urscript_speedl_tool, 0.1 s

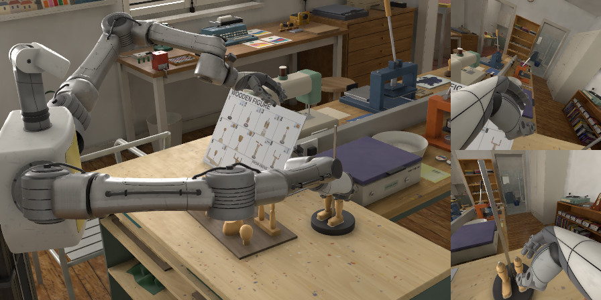R 272 805 1484, 2 78 63, 100 -5 3, 41, tips 14 23 134, 25 79 136, 7 80 135, -11 43 71. L 132 598 1725, 67 57 -48, -58 0 -81, 34, tips 14 -25 134, 26 -76 135, 7 -76 135, -11 -43 71. Base. Camera 939, -2 40 91, 100 5 0

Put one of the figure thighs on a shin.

speedl(in_tool([0.077, -0.233, -0.019, -0.13, 0.19, 0.21]), a=5) # right
rq_move(152) # right
set_thumb([0.000, 0.000, 0.000]) # right
set_index([0.000, 0.000, 0.000]) # right
set_middle([0.000, 0.000, 0.000]) # right
set_ring([0.000, 0.000, 0.000]) # right
speedl(in_tool([0.000, 0.002, -0.007, 0.03, 0.00, -0.02]), a=5) # left
rq_move(171) # left
set_thumb([0.000, 0.000, 0.000]) # left
set_index([0.000, 0.000, 0.000]) # left
set_middle([0.000, 0.000, 0.000]) # left
set_ring([0.000, 0.000, 0.000]) # left
set_base([0.000, 0.000, 0.00])
